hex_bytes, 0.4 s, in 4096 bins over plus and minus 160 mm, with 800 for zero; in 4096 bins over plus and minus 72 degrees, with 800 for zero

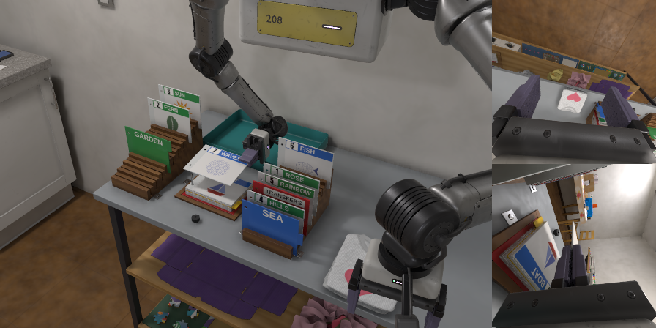R 2 826 1198, -50 15 -85, -8 -99 -13, 2. L 205 556 434, 0 100 0, -92 0 40, 94. Base. Camera 943, 0 57 82, 100 0 0

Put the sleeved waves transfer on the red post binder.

83F6D685C783806803FF9800800800800800800000800800800
